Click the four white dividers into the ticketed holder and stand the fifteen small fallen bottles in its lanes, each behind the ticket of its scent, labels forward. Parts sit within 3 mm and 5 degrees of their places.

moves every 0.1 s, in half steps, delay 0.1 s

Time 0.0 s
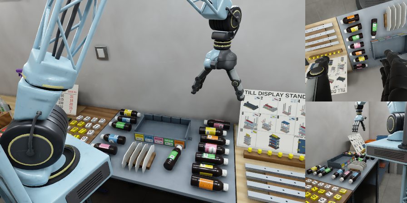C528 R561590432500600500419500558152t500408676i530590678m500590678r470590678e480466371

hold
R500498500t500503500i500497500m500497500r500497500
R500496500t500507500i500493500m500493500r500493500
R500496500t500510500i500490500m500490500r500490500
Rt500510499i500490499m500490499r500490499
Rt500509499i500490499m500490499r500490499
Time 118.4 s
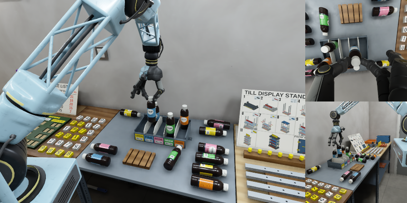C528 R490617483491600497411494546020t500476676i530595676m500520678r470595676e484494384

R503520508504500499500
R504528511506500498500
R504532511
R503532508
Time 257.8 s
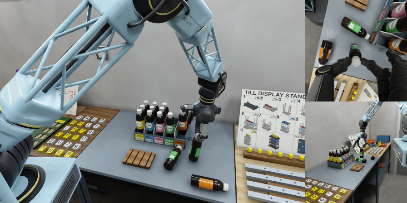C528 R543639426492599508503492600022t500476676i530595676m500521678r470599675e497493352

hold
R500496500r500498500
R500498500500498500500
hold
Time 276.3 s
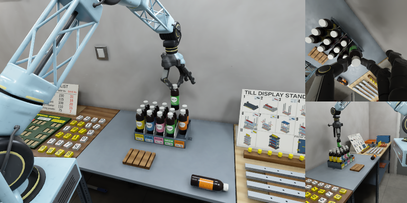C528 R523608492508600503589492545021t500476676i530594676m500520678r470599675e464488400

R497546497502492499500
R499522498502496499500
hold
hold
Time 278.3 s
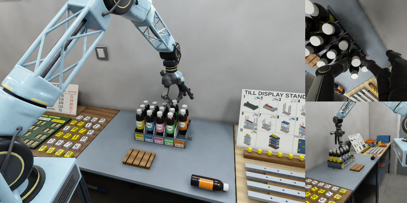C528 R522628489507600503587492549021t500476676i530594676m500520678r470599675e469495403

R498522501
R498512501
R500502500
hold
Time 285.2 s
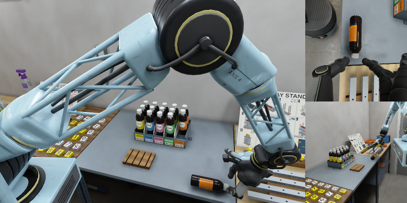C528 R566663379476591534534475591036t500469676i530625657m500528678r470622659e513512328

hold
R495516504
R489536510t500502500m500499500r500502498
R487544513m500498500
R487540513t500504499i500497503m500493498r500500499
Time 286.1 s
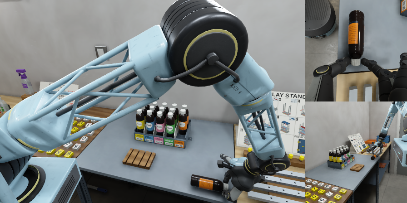C528 R563672382476591534534475591028t500472676i530623658m500524677r470620661e516518330

Rt500501500i500501500m500499500
Rt500503499i500497503m500495499r500503498
Rt500505498i500493506m500491497r500499501
Rt500506497i500493506m500489496r500494505
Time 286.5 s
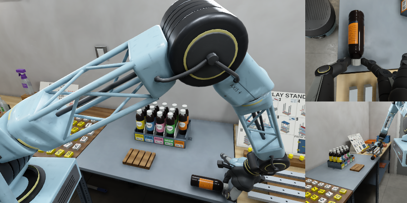C528 R563672382476591534534475591024t500475676i530625657m500522678r470621660e516518330

R498498501t500508498i500492506m500489497r500492506
R498492501i500492506r500491507
R496482501500498500500i500492506m500490497r500493505
R491464503497496499500i500492505r500492505
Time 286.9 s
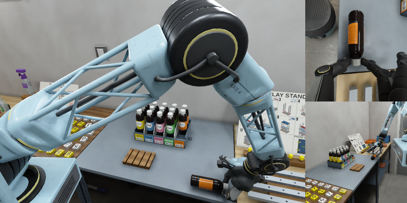C528 R563672382476591534534475591022t500476675i530615664m500521678r470614666e516517330

R483446506497492499500i500492505r500495503
R474430511494490496500i500492505r500495503
R464422512492490494500i500492505r500494503
R451422519489490493500i500492505
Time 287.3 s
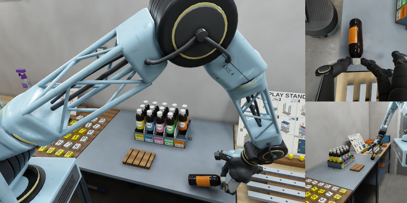C528 R560662383476592531528477593022t500476676i530606671m500521678r470607671e510508332

R440428523489490493500
R433440525488490496500i500497501r500495502
R431454526489492498500
R433468525490494501500r500495502
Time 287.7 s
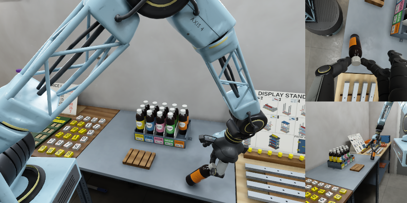C528 R548647388479595522521483596022t500476676i530598675m500521678r470600674e497491340

R436478524490496501500i500497501r500496502
R444484521490498495500
R453486518490498489500
R464484512491500480500
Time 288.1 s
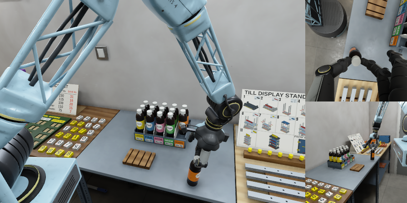C528 R534642393481597514518490598022t500476676i530596676m500521678r470595676e487482348

R475482508493500475500
R484484503494500477500
R492488501496500482500
R498494501497500491500
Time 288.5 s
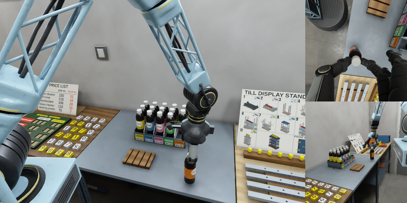C528 R529639395497600509516492598022t500476676i530595676m500521678r470594677e476474355

hold
R500498500
hold
R500496500t500509497m500487495r500501499
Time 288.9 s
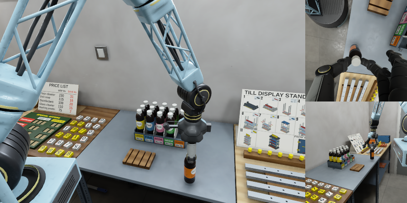C528 R528638395501600507516493598022t500476676i530595676m500521678r470594677e473473357

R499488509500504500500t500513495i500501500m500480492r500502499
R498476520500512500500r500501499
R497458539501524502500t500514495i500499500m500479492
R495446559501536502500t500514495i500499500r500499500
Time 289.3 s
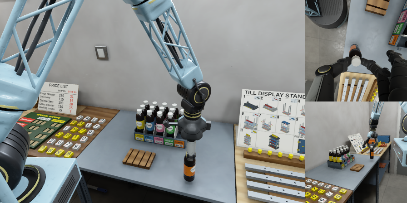C528 R528636397501600507520493598021t500476675i530596676m500521678r470595676e471471358

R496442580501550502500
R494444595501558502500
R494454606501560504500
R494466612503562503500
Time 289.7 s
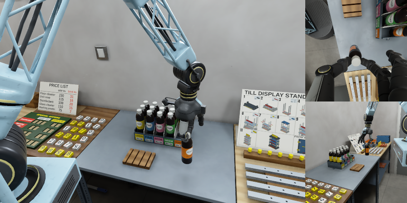C528 R527624413502600508552492585021t500476675i530595676m500520678r470594676e461468367

R496476618503564501500t500509498m500491497
R496482624503566501500t500494504i500530481m500513506r500526485
R498488598503550501500
R500496544r500522486
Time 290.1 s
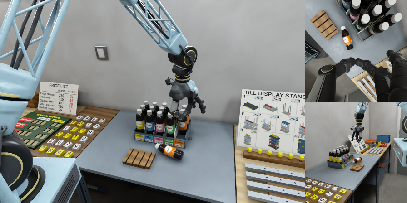C528 R526618438504600508586493551000t500486673i530601673m500507673r470600674e454471382

R501500504502504499500r500511491
hold
Rt500499500
R500500500500500500500
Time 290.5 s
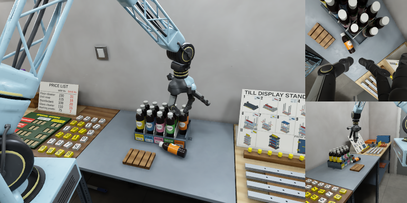C528 R526617443504600508590492542014t500480676i530624657m500518678r470623658e453473385

hold
hold
hold
hold
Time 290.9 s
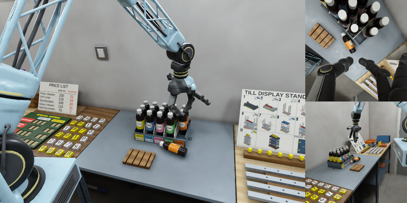C528 R526617443504600508590493542014t500480676i530624657m500518678r470624657e453473385

R500500500
hold
R498488501500506500500t500497500m500503500
R498462501498518501500t500493500m500507500
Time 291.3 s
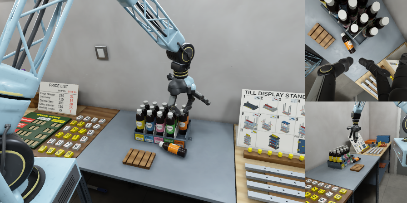C528 R526618444504600508590493542014t500480676i530624657m500518678r470624657e454473385

R491444499498536501500t500498500m500502500
R483440500499556503500
R476462498497570503500
R472502499497574503500
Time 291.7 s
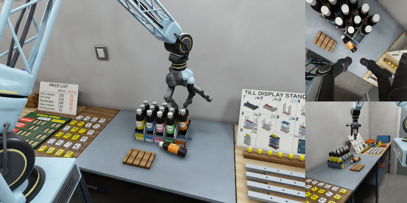C528 R524608443505600506598494517021t500476676i530624657m500521678r470624657e446469385

R472542499498578505500
R476566498499586504500
R482574498499592504500
R487576498500596506500
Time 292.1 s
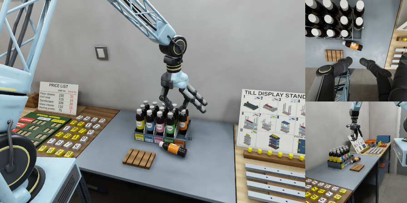C528 R519614443504600502591497459020t500477676i530624657m500520678r470624657e441471393

R491576499502596506500
R493576498503596503500
R493576498503594501500
R494576500504594501500
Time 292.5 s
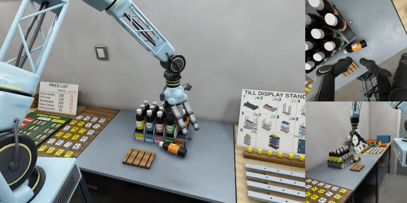C528 R516630442501600502541501409019t500477676i530624657m500520678r470624657e440481406

R496580499504594501500
R497584497506592500500
R497582497506580500500
R499570498504560499500
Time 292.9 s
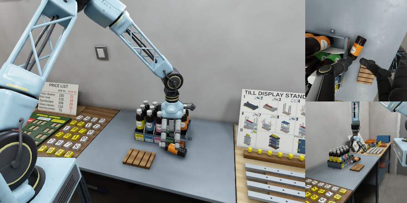C528 R515648442502600504472504404019t500477676i530624657m500520678r470624657e441492418

R500548500502538499500
R498522501502518499500
hold
hold
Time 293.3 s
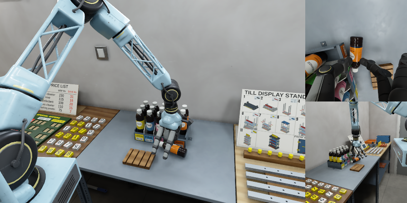C528 R515659442503600505443506418019t500477676i530624657m500520678r470624657e442499424

hold
R496516501
R496530501
R499536503
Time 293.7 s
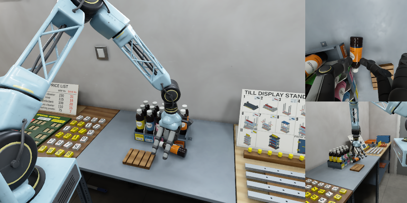C528 R515660442504600506443507418019t500477676i530624657m500520678r470624657e443500424

R500532500
R497520484500498500500
R493508467
R491506455
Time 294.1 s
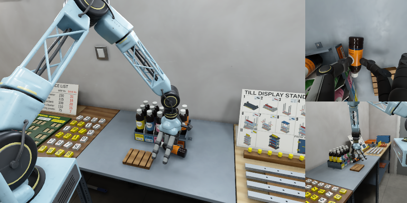C528 R515666442504600506444507418019t500477676i530624657m500520678r470624657e446503425

R492506452
R490506453
R490506453
R493506454
